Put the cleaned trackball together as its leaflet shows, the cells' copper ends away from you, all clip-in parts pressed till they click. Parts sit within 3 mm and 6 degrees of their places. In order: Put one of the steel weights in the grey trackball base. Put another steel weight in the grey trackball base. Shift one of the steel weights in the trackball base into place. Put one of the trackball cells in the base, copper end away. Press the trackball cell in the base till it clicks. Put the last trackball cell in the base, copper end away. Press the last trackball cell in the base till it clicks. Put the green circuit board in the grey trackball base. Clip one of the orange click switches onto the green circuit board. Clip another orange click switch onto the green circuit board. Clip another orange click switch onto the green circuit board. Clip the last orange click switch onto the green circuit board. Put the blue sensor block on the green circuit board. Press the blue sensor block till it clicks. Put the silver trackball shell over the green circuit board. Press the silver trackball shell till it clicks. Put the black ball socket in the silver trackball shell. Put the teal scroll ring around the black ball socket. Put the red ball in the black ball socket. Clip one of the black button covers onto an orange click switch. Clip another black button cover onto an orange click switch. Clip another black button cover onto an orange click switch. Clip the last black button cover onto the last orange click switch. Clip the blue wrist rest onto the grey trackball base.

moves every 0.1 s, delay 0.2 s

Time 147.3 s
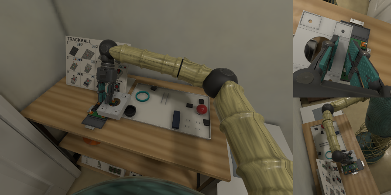C545 R445618370485586451405501531025e564579350

R498500500
R492500502
R484500505
R475499507
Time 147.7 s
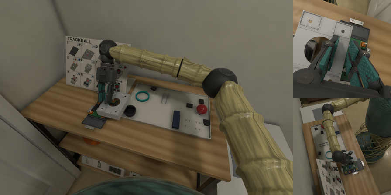C545 R444618371485586451405501531025e562579350

R470499509
R469500510
R470502509
R478507506
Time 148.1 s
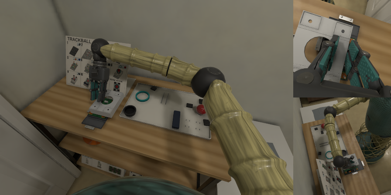C545 R432618375485585450405501530025e549578351

R488514503501500500500
R496519502
R499520501
R500517500
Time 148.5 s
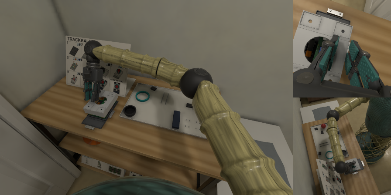C545 R426623377485586451405501530025e542580350

R500512499
R501507500
hold
hold
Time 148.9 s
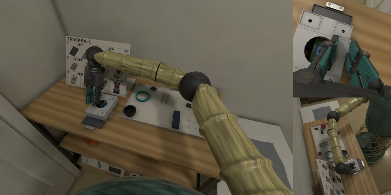C545 R425628377485586451405501531025e541583350

R500500501
hold
hold
hold
